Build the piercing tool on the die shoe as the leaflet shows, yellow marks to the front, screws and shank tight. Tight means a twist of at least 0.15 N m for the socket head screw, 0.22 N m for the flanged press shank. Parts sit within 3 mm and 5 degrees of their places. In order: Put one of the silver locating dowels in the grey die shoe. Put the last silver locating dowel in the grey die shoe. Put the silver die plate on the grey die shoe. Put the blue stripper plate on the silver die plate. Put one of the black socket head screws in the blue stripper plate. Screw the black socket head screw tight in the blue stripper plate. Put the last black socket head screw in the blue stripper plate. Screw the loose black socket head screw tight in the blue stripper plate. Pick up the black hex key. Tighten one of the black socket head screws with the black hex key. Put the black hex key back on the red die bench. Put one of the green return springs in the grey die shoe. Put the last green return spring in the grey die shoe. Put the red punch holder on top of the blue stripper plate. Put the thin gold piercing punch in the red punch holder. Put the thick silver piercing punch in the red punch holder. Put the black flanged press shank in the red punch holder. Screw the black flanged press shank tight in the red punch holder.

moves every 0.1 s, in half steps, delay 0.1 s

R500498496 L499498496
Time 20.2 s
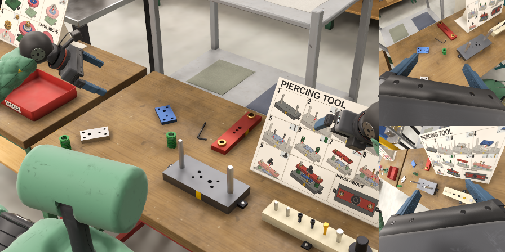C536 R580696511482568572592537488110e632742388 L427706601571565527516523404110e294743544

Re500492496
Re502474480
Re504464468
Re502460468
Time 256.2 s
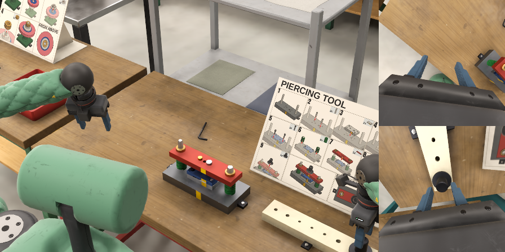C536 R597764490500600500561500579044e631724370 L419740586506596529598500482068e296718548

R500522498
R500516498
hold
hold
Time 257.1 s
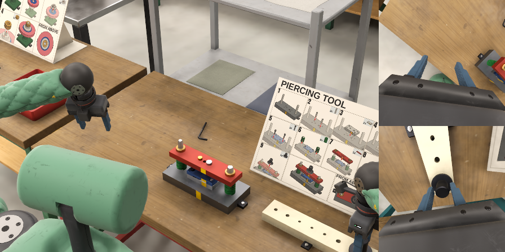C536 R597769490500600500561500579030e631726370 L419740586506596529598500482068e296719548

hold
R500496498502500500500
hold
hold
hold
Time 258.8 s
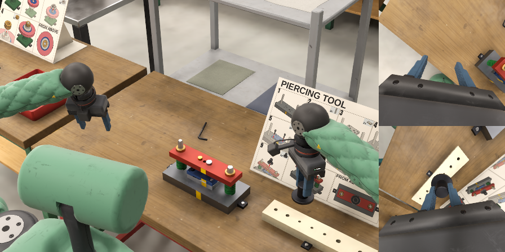C536 R560744518500600499465501594029e630717418 L419740586506596529598500482068e296719548

R398466572502420500500e456462626
R401470570502420500500e450482625
R402474573500420502500e445466616
R398476576500418500500e438450613
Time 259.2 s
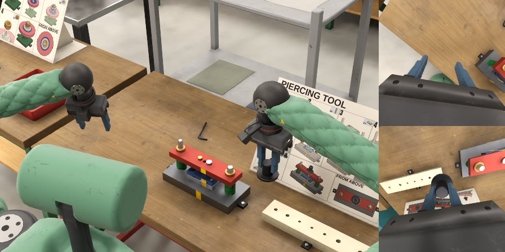C536 R539738534500600499419500559029e622709443 L419740586506596529598500482068e296719548

R400480572502422500500e432472612
R398484574502420500500e427498616
R405494571500424500500e426510608
R409506565500426500500e425514600
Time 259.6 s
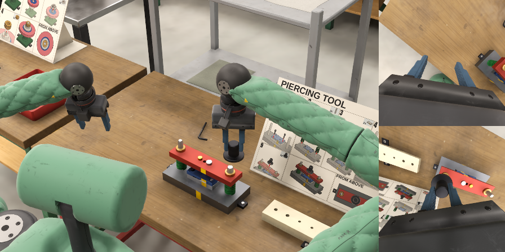C536 R517734551500600499400500504029e608702467 L419740586506596529598500482068e296719548

R423522555502440500500e438526581
R442532541502460502500e452532561
R471536521502480502500e474526533
R491536505500492500500e488524517
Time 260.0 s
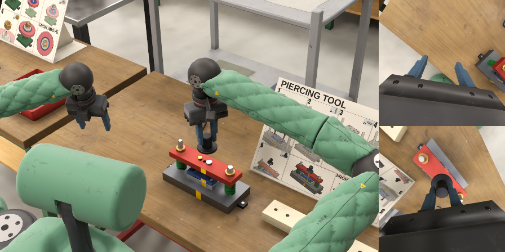C536 R501739564500600499408500462029e595705483 L419740587506596529598500482068e297718549

R502520498
hold
hold
hold
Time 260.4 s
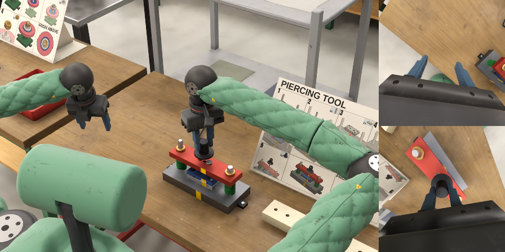C536 R499744565500600499409500458029e594708484 L419740586506596529598500482068e297719549

R500498496
R502502496
R502504496
R502504496
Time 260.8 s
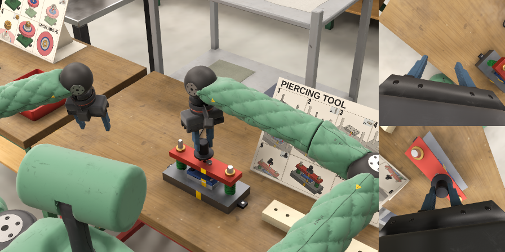C536 R499745565500600499409500458029e595708484 L419740586506596529598500482068e296719549

R500504496
R500506496
hold
hold
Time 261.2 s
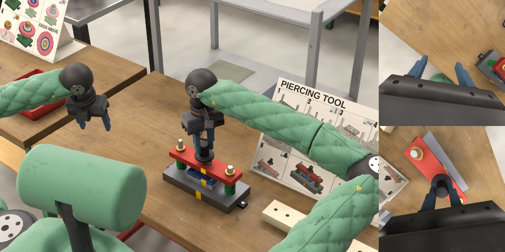C536 R499747565500600499409500458029e595710484 L419740586506596529598500482068e296719549

hold
R500498496
R500502496502500500500
hold
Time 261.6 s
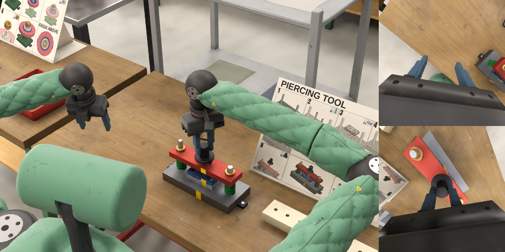C536 R500748564500600499409500459029e595710484 L419740586506596529598500482068e296719549

hold
R500500498502544500500
R500498498502590500500
R500498498502608500500
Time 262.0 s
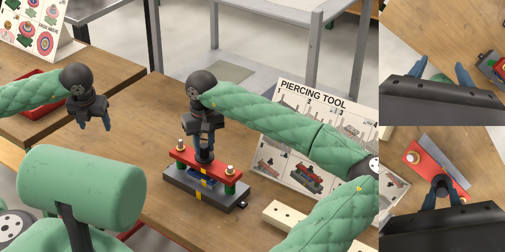C536 R500748564500600500402500478029e595710484 L419740586506596529598500482068e297719549

R500498498502612500500e496492503
R500498498502610500500
R500498498502610500500e496486501
R500498498502610500500
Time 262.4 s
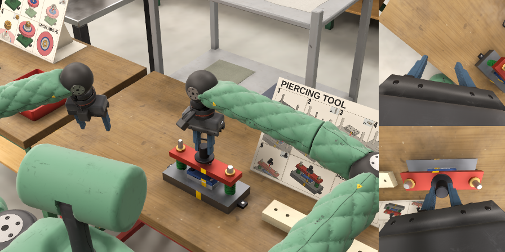C536 R500748564500600499417500555029e595707483 L419740586506596529598500482068e297718549

R500498498500612500500
R500498498500612500500e494482503
R500498498500610498500
R498498498500612498500
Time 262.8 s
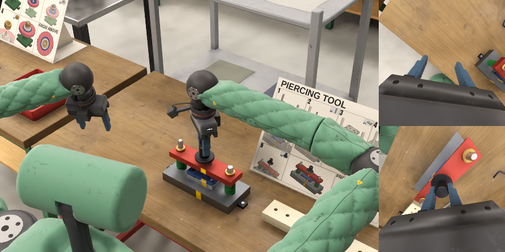C536 R500748564499600499482501598029e595703482 L419740586506596529598500482068e297719549

R498498498500614498500
R498498498500616498500
R500498498500618500500e492480503
R500498498500616500500
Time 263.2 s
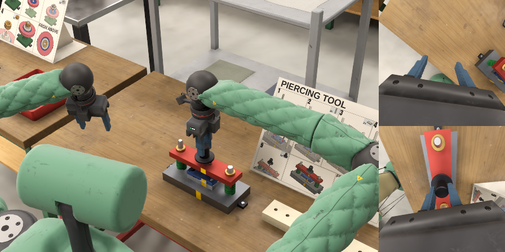C536 R500748564500600500561500580029e595699482 L419740586506596529598500482068e296719549

R498498498500616500500
R498498498500616500500
R498500498500616500500e490476503
R498500498500614500500
